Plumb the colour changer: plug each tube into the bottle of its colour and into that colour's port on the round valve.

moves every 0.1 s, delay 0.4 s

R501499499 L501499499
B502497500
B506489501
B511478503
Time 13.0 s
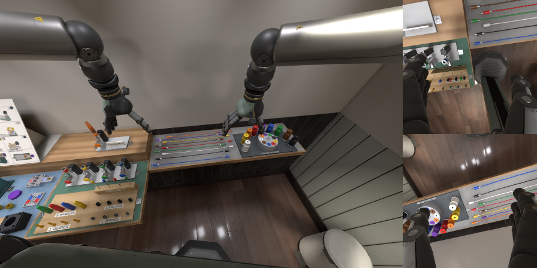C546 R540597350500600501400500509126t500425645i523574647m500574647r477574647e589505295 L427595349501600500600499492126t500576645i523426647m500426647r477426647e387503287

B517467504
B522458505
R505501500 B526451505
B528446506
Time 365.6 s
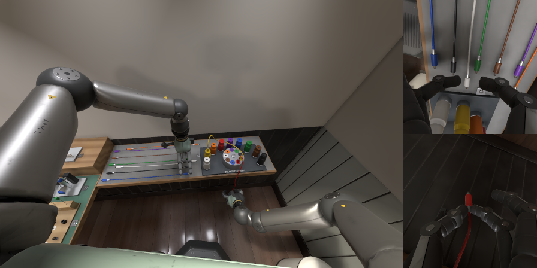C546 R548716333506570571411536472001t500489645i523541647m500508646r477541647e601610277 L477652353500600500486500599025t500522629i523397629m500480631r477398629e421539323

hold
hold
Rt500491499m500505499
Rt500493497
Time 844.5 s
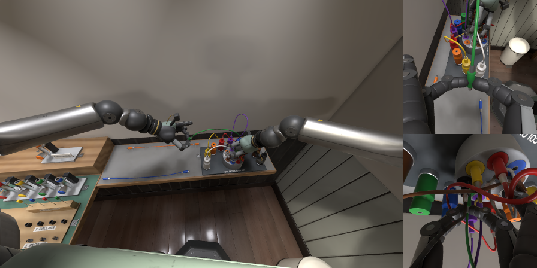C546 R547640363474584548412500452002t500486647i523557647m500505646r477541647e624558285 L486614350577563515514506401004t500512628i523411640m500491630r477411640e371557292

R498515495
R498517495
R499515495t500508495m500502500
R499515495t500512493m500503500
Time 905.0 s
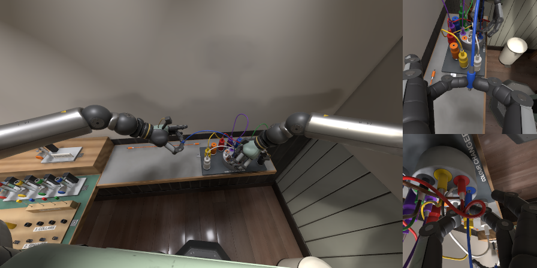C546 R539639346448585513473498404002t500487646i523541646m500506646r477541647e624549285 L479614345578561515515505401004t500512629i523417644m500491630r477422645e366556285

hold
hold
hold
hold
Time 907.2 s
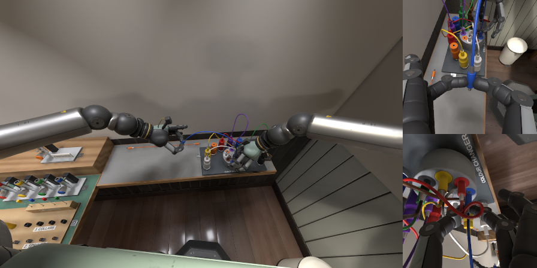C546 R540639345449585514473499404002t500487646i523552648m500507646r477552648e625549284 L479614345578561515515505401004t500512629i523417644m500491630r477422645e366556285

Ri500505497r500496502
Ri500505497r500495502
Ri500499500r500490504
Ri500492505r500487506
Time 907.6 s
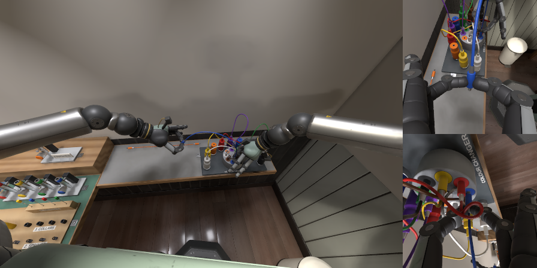C546 R540639345449585514473499404000t500489645i523584643m500507646r477585642e625549284 L479614345578561515515505401004t500512629i523417644m500491630r477422645e366556285

Ri500490506r500487505
Ri500489506r500487504
Ri500495502
Ri500499500r500492502
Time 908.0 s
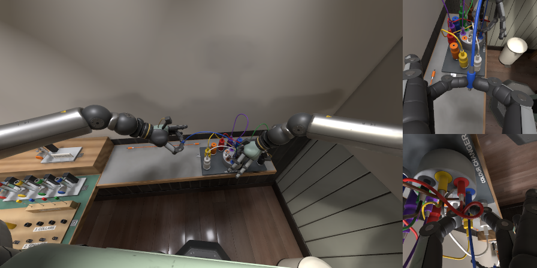C546 R540639345449585514473499404000t500489645i523587641m500507646r477577645e625549284 L479614345578561515515505401004t500512629i523417644m500491630r477422645e366556285

Ri500498500r500493501
hold
hold
R500504498
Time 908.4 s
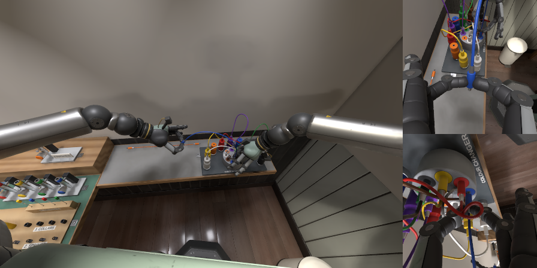C546 R540639345449585514473499404000t500489645i523576647m500507646r477563650e625549284 L479614345578561515515505401004t500512629i523417644m500491630r477422645e366556285

R500509498
R502515497
R502518497
R503520497t500518491i500492503r500496500
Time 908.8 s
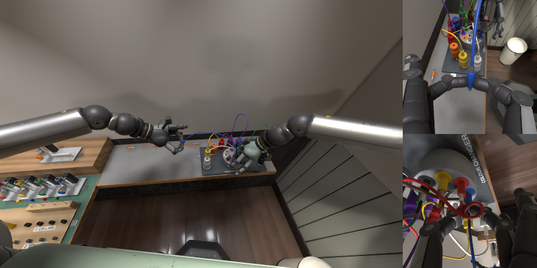C546 R540639345449585514473499404000t500489645i523575647m500507646r477557651e625549284 L479614345578561515515505401004t500512629i523417644m500491630r477422645e366556285

R503520497e496505505
R503520497t500517492i500493502r500496500
R503519497i500495501r500496500
R503514498i500496501r500496499
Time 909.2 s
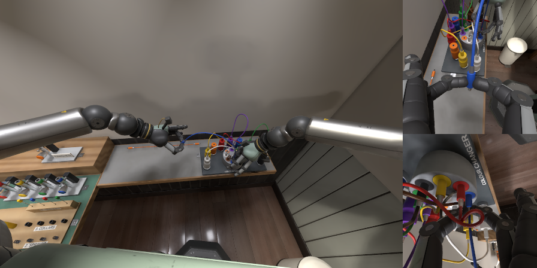C546 R539641346448584515473500404000t500489644i523574647m500507646r477557651e625551285 L479614346578561515515505401004t500512629i523417644m500491630r477422645e367556286

R502508498t500514494i500496500m500480490r500496499
R502505498
R501503498
R501502498i500495500r500495499
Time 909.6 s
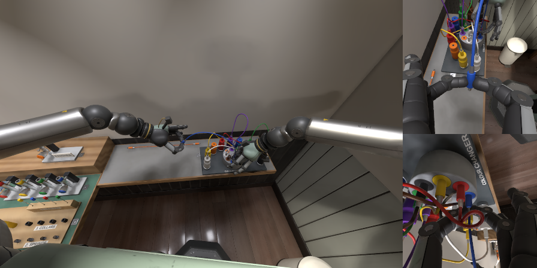C546 R540641346447584515473501404000t500489644i523565650m500507645r477552650e625550285 L480614346578561515515505401004t500512629i523417644m500491630r477422645e367556287

Ri500494500
Ri500494500r500495499
Ri500494500r500495499
Rt500496499i500502498m500499498r500498498
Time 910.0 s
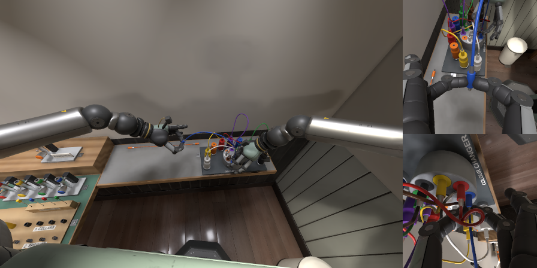C546 R539641345448584514473500404001t500489644i523562650m500507645r477548650e625549284 L479614345578561515515505401004t500512629i523417644m500491630r477422645e367556285

Rt500491498i500497499m500505499r500498498
Rt500493497i500496499m500505499
Rt500492497i500494500m500506499
Rt500491501i500494500m500505499
Rt500494503i500495499m500508501
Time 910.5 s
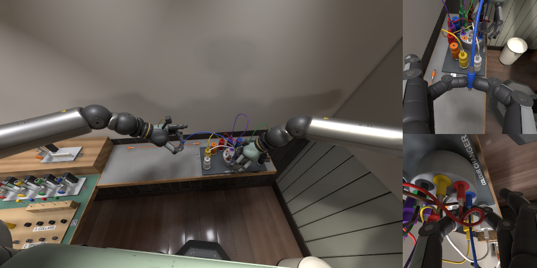C546 R539641345449585514473500404002t500488644i523554650m500508645r477541648e625549284 L479614345578561515515505401004t500512629i523417644m500491630r477422645e366556285

Ri500496499m500509502
Ri500496499
Ri500496499m500504502
Ri500496499
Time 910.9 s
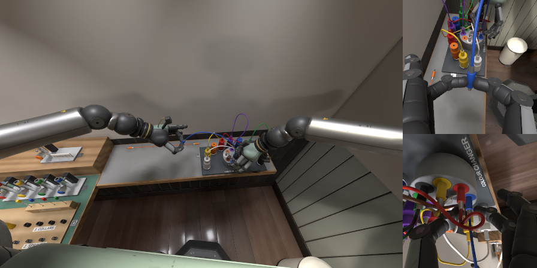C546 R540642345449585514473499404016t500480641i523550649m500514644r477541646e625550284 L479614345578561515515505401004t500512629i523417644m500491630r477422645e366556284

Ri500497499
hold
hold
R504489498
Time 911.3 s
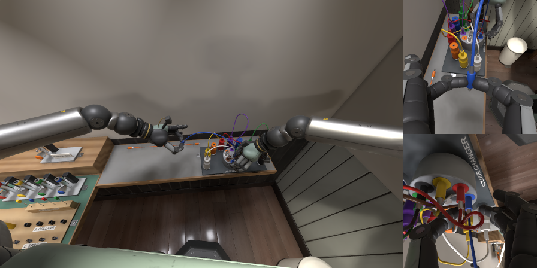C546 R539642345449585514473499404029t500476644i523543647m500523646r477541646e625550284 L479614345578561515515505401004t500512629i523417644m500491630r477422645e366556284

R509477497
R516466495500502501500
R522459493499503501500
R526455492499503501500
R526455492499503501500e514483474
R526455492498504502500e511484475
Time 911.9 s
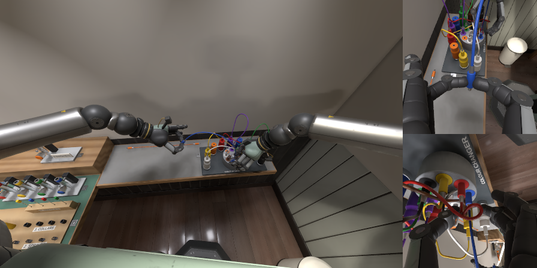C546 R541639344449585514473500404029t500476644i523541647m500523647r477541646e626548282 L479614345578561515515505401004t500512629i523417644m500491630r477422645e366556284

R523455491497506502500
R512456487496511504500
R497459482494517506500
R480470479492521508500
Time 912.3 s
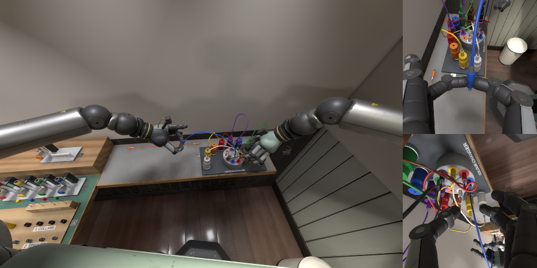C546 R550621342448584516469498405029t500476644i523541647m500523647r477541646e633541270 L479614345578561515515505401004t500512629i523417644m500491630r477422645e366555285

R466481479491524509500
R460488480491524509500
R457491481490524509500e496494509
R454493484490525509500e492489519
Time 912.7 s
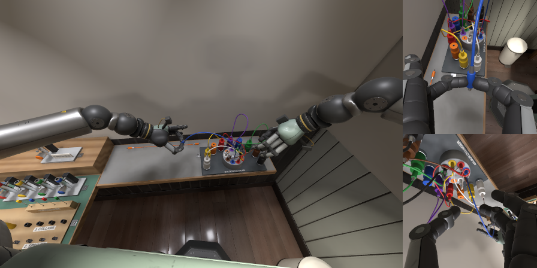C546 R557600336446582520453490412029t500476644i523541647m500523647r477541646e638538258 L479614345578561515515505401004t500512629i523417644m500491630r477422645e366556285

R451495488491525509500e484486531
R449498493492524509500e476484542
R447501496492523509500e467482550
R446503499492522508500e458480555
